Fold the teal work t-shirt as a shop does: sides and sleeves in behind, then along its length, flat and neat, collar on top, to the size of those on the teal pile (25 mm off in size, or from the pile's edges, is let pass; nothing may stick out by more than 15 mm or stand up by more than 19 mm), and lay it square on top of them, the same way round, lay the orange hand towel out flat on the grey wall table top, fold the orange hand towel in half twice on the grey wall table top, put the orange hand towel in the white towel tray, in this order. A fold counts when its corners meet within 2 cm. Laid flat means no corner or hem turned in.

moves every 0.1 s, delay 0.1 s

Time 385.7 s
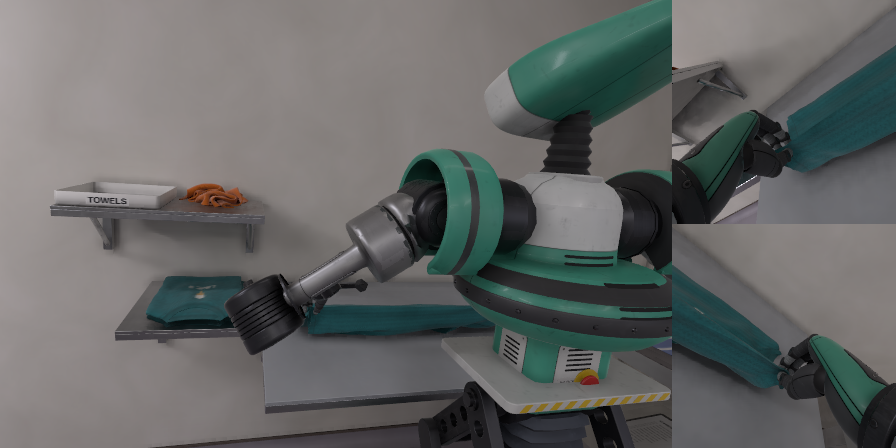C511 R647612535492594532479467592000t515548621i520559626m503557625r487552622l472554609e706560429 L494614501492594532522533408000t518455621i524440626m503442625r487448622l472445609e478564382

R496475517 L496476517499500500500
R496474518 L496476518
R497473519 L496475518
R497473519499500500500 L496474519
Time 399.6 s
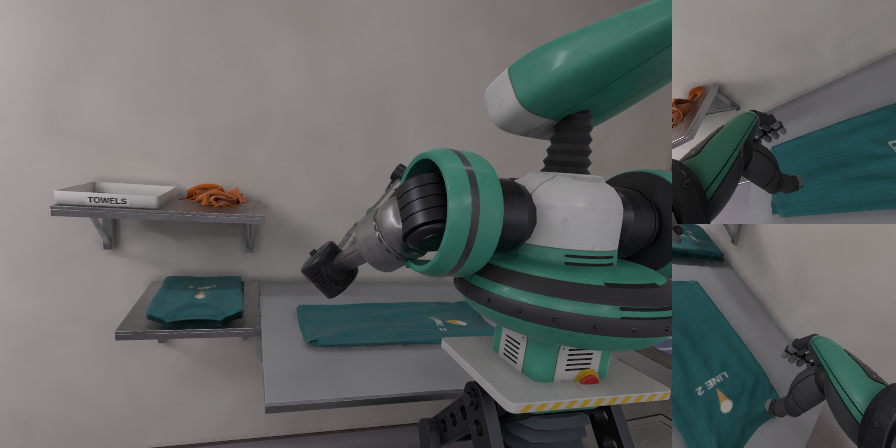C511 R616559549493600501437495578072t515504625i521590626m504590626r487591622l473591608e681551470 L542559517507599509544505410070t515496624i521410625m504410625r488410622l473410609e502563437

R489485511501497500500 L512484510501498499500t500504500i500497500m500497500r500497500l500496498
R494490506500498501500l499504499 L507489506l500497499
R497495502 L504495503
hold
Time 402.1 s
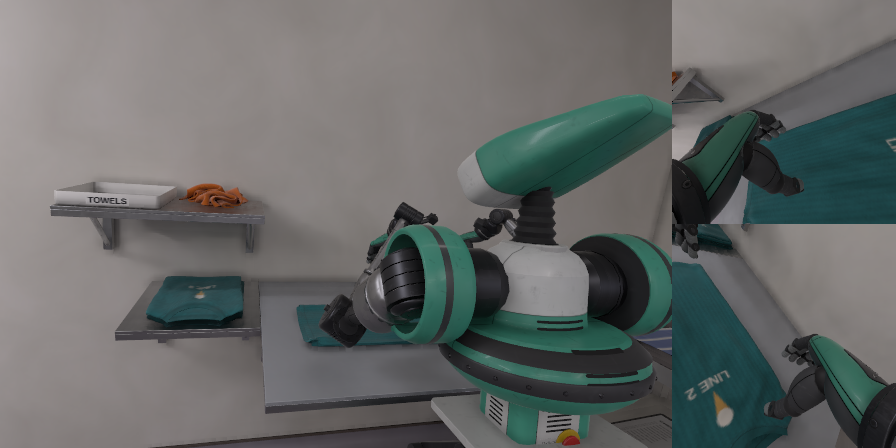C511 R612587554493600500434495575078t515500625i521593626m504593626r487594622l472595607e674585479 L547587522508599510546505411078t515500624i521407626m504407625r488406622l473405607e513598449

R500521500e501526506 L500520500e480512509
R500521500e501526506 L499521500e479511509
R500520499e501527506 L500520499e480510509
R500520499e501527506 L500520499e480510509
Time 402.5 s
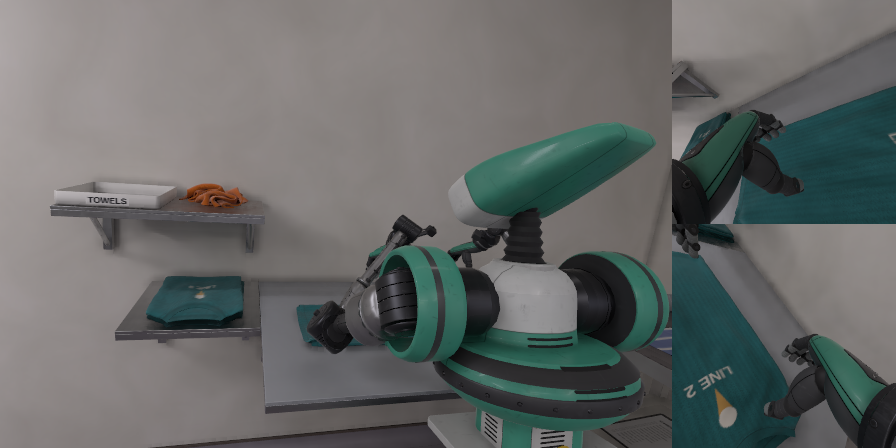C511 R612596554493600500434495575078t515500625i521593626m504593626r487594622l472595607e674596481 L547596522508599510546505411078t515500624i521407626m504407625r488406622l473405607e505604453

R500517499e501526507 L500517499e483510510
R500513499e500524509 L500513499e487510512
R500506499e499516507 Le492506509
R500500499 L501500499501500500500
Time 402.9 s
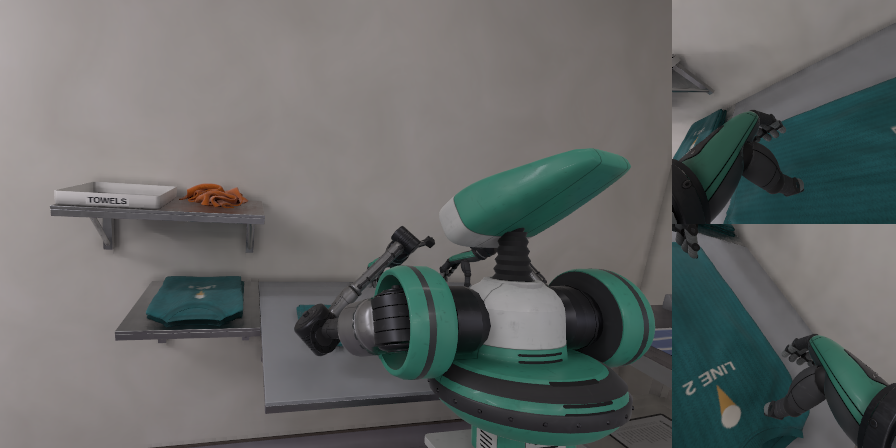C511 R612603553493600500434495575078t515500625i521593626m504593626r487594622l472595607e675606484 L547603522508599509546505411078t515500624i521407626m504407625r488406622l473405607e499608457

R500497499501500500500
hold
hold
hold
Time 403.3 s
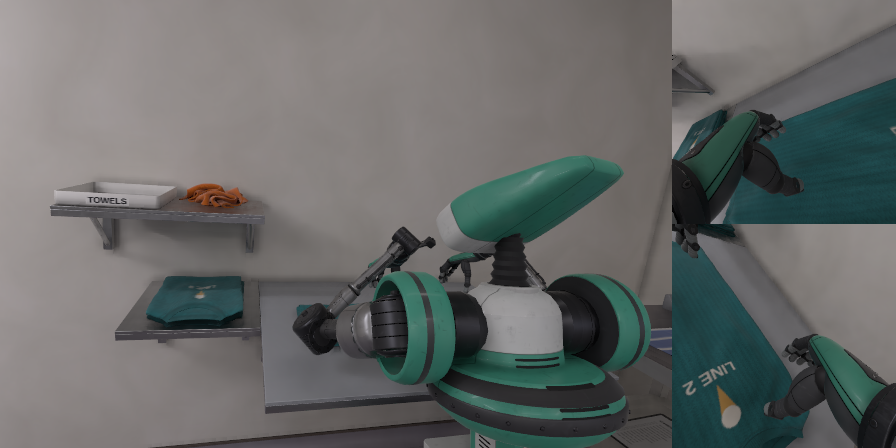C511 R612603553493600501434495575078t515500625i521593626m504593626r487594622l472595607e674608485 L547603521508599511546506411078t515500624i521407626m504407625r488406622l473405607e498608458

hold
B500498504
B499493513
B497486525
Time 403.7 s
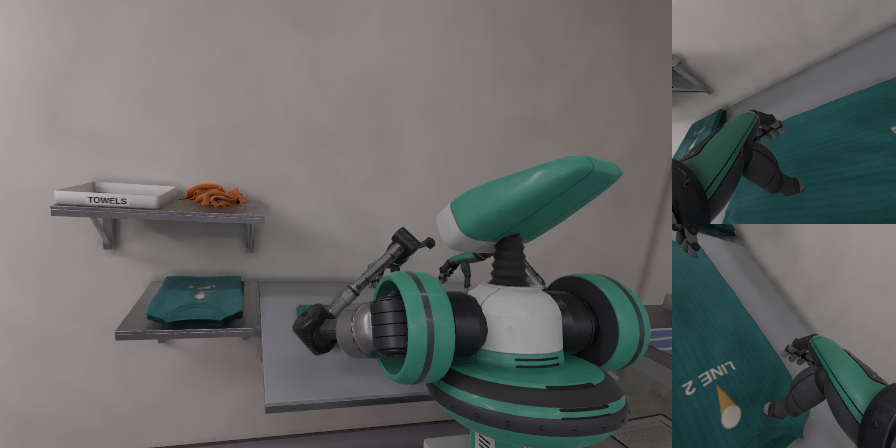C511 R611603553493600501434495575078t515500625i521593626m504593626r487594622l472595607e674608485 L547603522508599510546506412078t515500624i521407626m504407625r488406622l473405607e498608457

B496479537
B496472548
B495466558
B495462567
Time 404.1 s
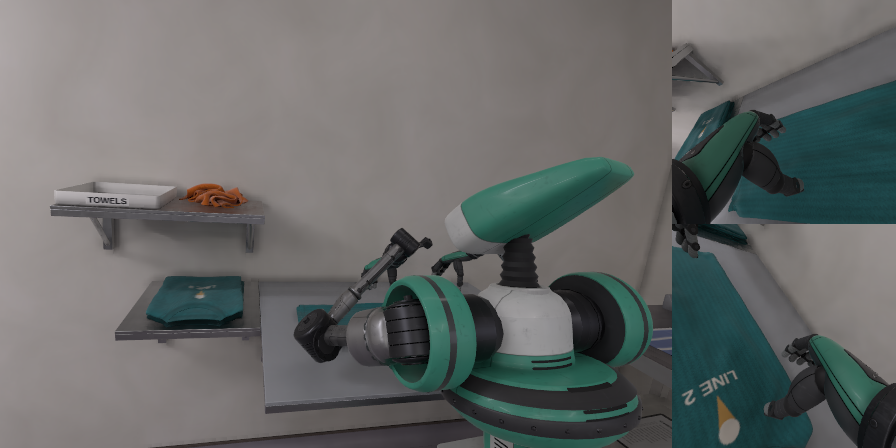C511 R604603555493600500427495568078t515500625i521593626m504593626r487594622l472595607e673608493 L543603517507599511555506416078t515500624i521407626m504407625r488406622l473405607e500608449

B494458574
B494455580
B494452583
B495452585
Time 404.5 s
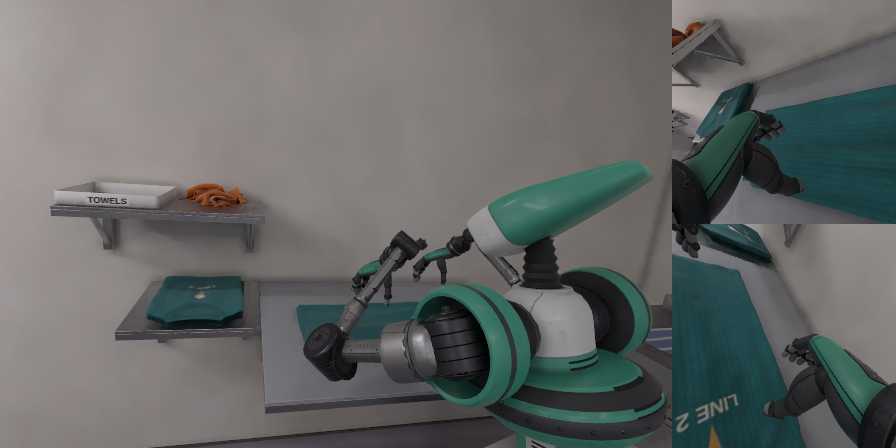C511 R588603556493600499415495552078t515500625i521593626m504593626r487594622l472595607e669608509 L536603507505599512570506429078t515500624i521407626m504407625r488406622l473405607e508608431

B494452584
B494454581
B494456576
B495460570
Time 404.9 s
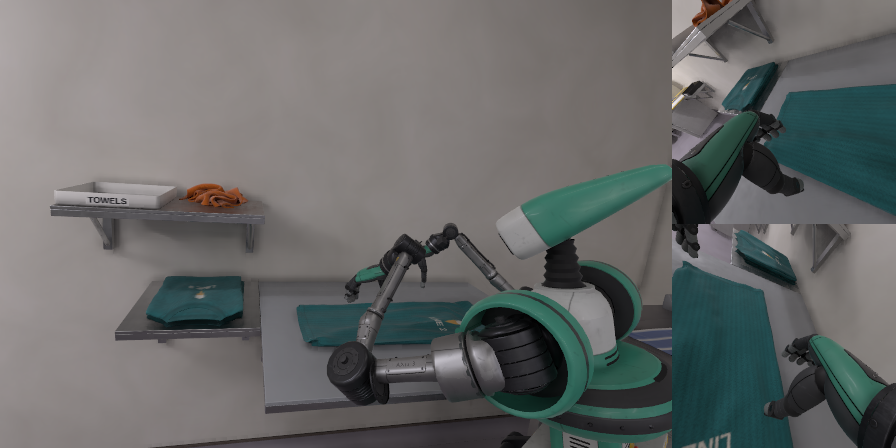C511 R571603554494600497405495531078t515500625i521593626m504593626r487594622l472595607e660608527 L531603494502599513585506447078t515500624i521407626m504407625r488406622l473405607e521608413

B495465562
B496470552
B496477541
B497483530
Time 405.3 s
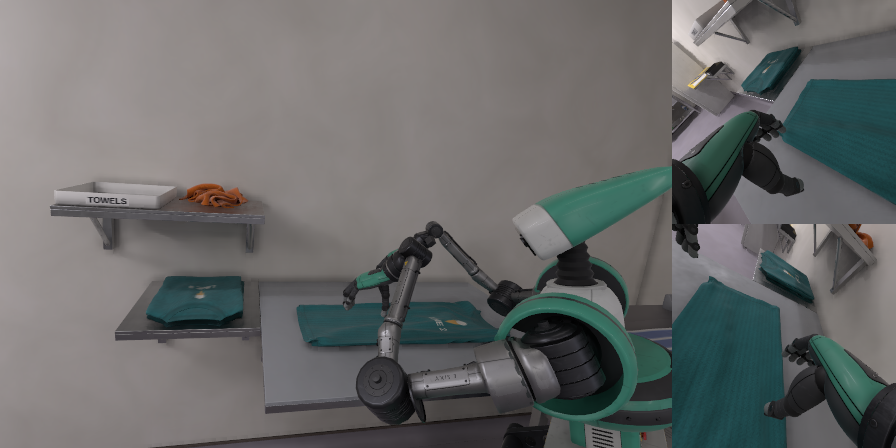C511 R558603549494600496401495514078t515500625i521593626m504593626r487594622l472595607e650608538 L530603483499599513593506463078t515500624i521407626m504407625r488406622l473405607e534608402

B498491517
hold
hold
hold
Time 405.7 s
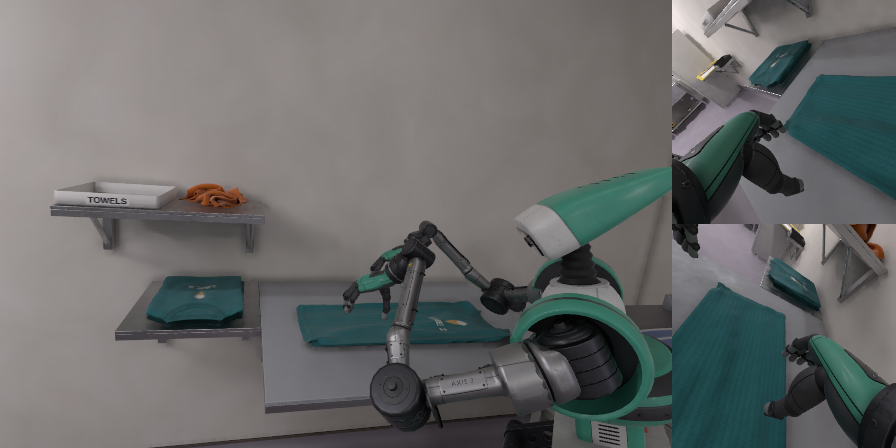C511 R554603547495600496400495508078t515500625i521593626m504593626r487594622l472595607e646608542 L529603479498599513595506469078t515500624i521407626m504407625r488406622l473405607e539608399

hold
hold
Le496494496
L500499500e489481489
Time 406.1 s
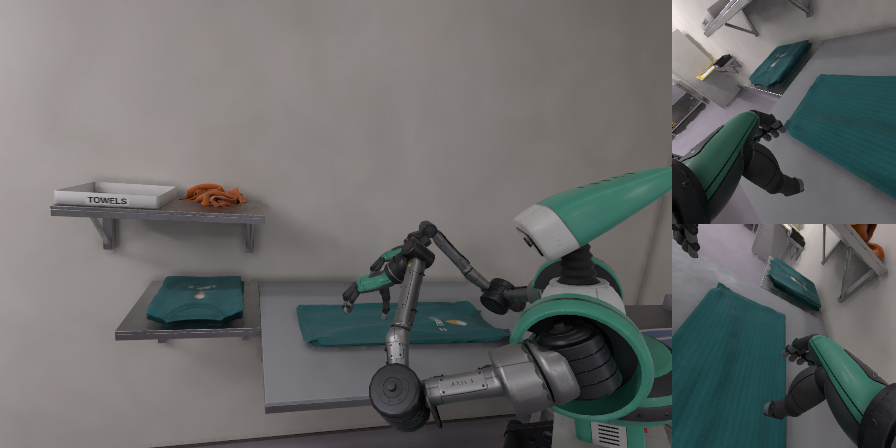C511 R553603547495600496400495508078t515500625i521593626m504593626r487594622l472595607e646608542 L529603479498599513595506469078t515500624i521407626m504407625r488406622l473405607e538608399

L500499500e484469483
Le483463481
Le486462482
L501499500500501500500e488461483
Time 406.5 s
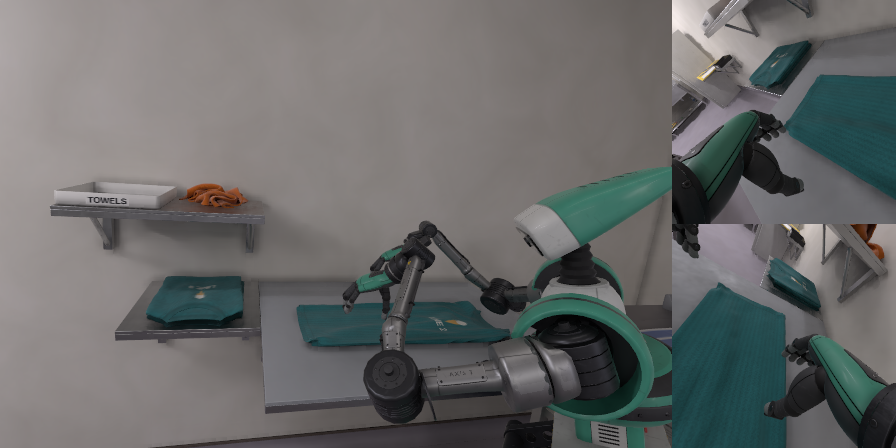C511 R553603547495600496400495508078t515500625i521593626m504593626r487594622l472595607e646608541 L529603479498599513595506469078t515500624i521407626m504407625r488406622l473405607e533597393

Le491460485
Le494460486
Le497459488
Le499459489
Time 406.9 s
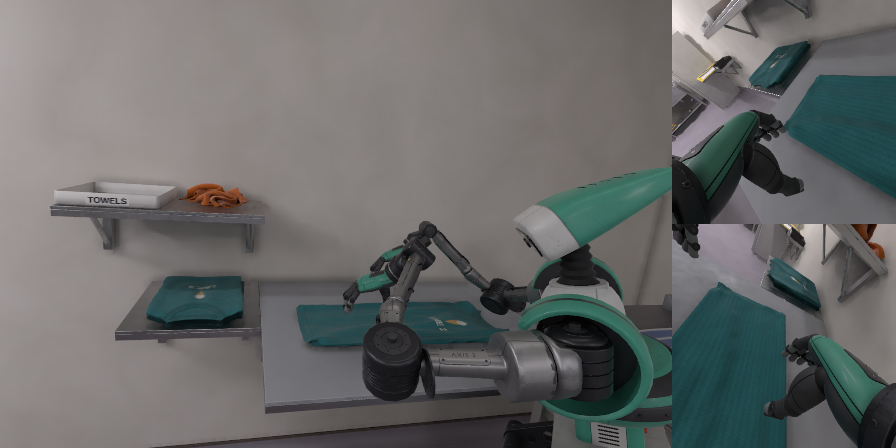C511 R553603547495600496400495508078t515500625i521593626m504593626r487594622l472595607e646608542 L529603479498599513595506468078t515500624i521407626m504407625r488406622l473405607e530582387

L501500500e501460490
Le504461494
L500499500e505468496
Le503482497
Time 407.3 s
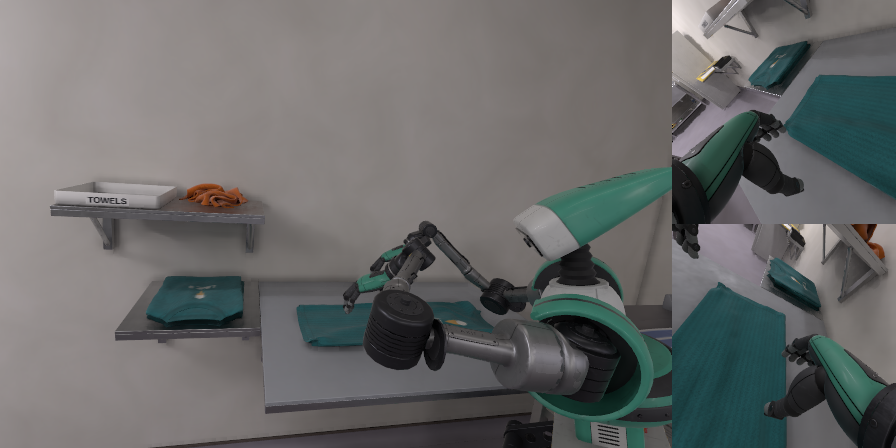C511 R553603547495600496400495508078t515500625i521593626m504593626r487594622l472595607e646608542 L529603479499599513595506469078t515500624i521407626m504407625r488406622l473405607e530565384

hold
hold
hold
hold
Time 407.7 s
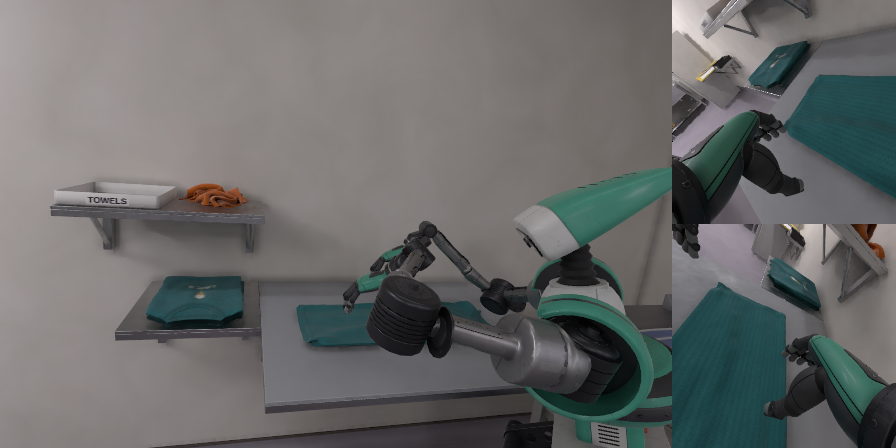C511 R553603547495600496400495508078t515500625i521593626m504593626r487594622l472595607e646608542 L529603479499599513595505469078t515500624i521407626m504407625r488406622l473405607e531561383

Re503496502
Re511486508
Re518476514
Re521471515
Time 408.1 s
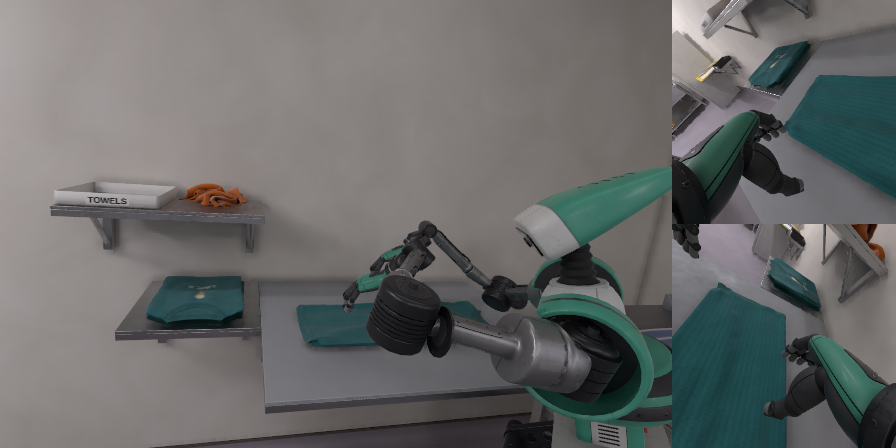C511 R553603547495600496400495508078t515500625i521593626m504593626r487594622l472595607e648606543 L529603479499599513595505469078t515500624i521407626m504407625r488406622l473405607e531561383

Re519471513
Re517471510
Re515472508
R501499501e514472507
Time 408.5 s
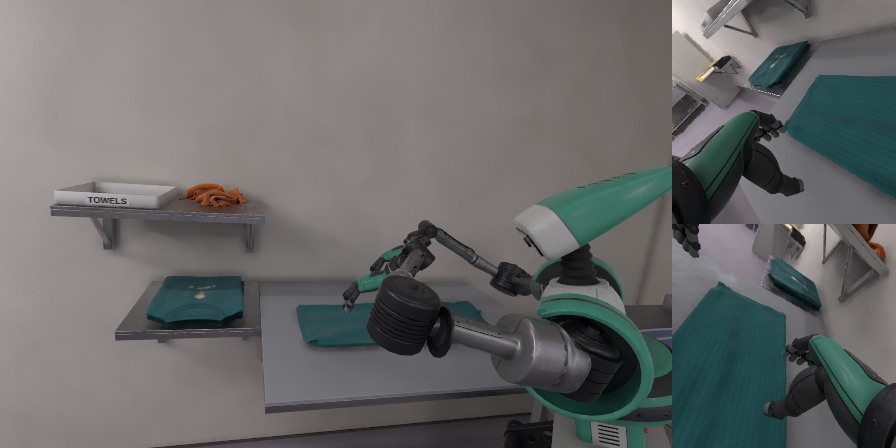C511 R553603547495600496400495508078t515500625i521593626m504593626r487594622l472595607e655594548 L529603479499599513595505469078t515500624i521407626m504407625r488406622l473405607e531561383

Re512474505
Re510474504
Re509474503
Re507476502
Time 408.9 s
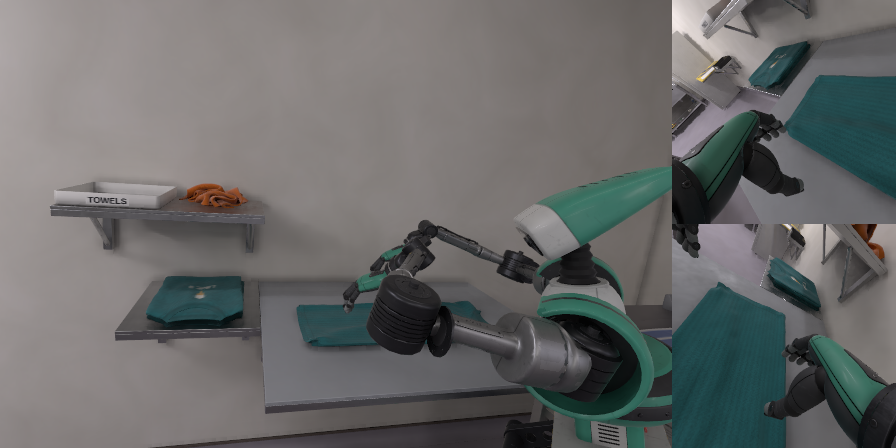C511 R553603547495600496400495508078t515500625i521593626m504593626r487594622l472595607e660583551 L529603479499599513595505469078t515500624i521407626m504407625r488406622l473405607e531560383

Re506477501
Re505481500
R501499501
hold
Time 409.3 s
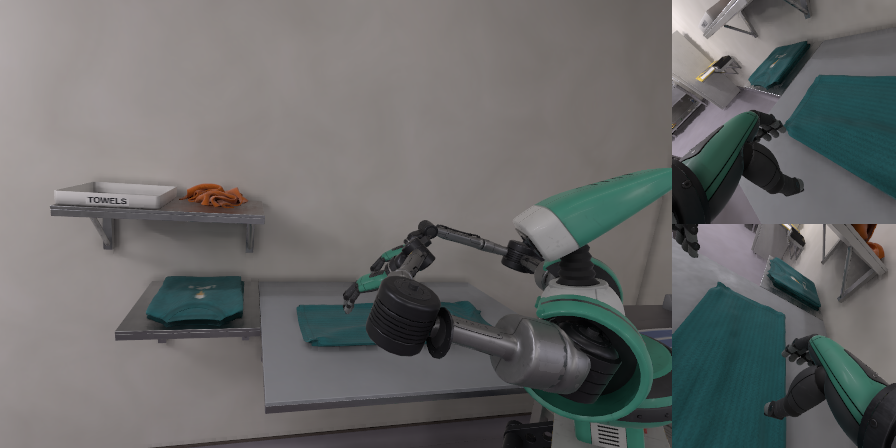C511 R553603547495600496400495507078t515500625i521593626m504593626r487594622l472595607e662574551 L529603479499599513595505469078t515500624i521407626m504407625r488406622l473405607e531561383

hold
hold
R500500500 L503500502500499500500
R501500501499499500500 L506500504500498500500
R502500504498497500500 L512501509501496500500
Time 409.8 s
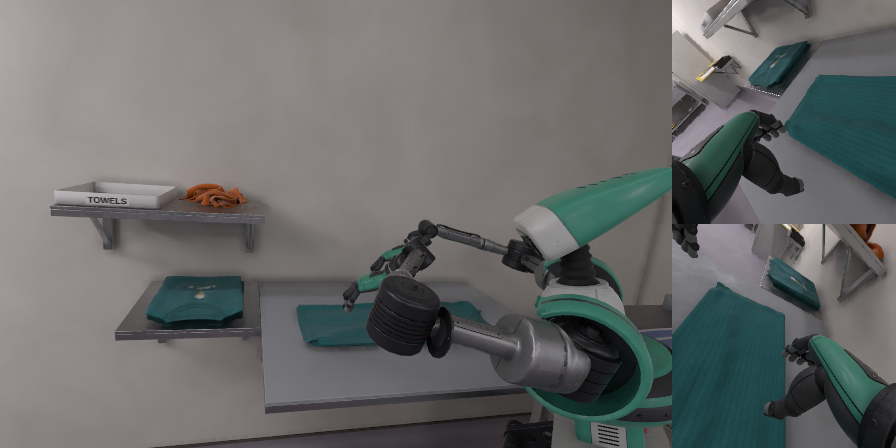C511 R553603547495600495400495507078t515500625i521593626m504593626r487594622l472595607e663574551 L530603480499599513595505469078t515500624i521407626m504407625r488406622l473405607e531561383

R502501507497495500500 L517502513501495500500
R502502509497493499500 L524503518501493499500
R503504509496492499500 L527504521502491499500
R504505510496492499500 L529506522502491499500e508497538
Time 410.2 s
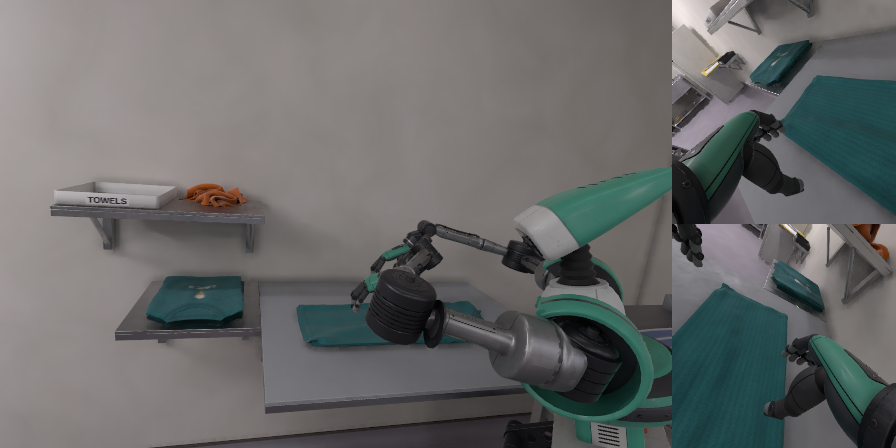C511 R554604549496600492400496501078t515500625i521593626m504593626r487594622l472595607e662574551 L536604485498599514597505476078t515500624i521407626m504407625r488406622l473405607e531560392

R504507510496492499500 L529508522502491499500e510498538
R503507508496493500500 L527509521502491499500e512500538
R503509507496493500500 L526512520502491499500e512504536
R503510506497494500500 L524511519502492499500e513505533
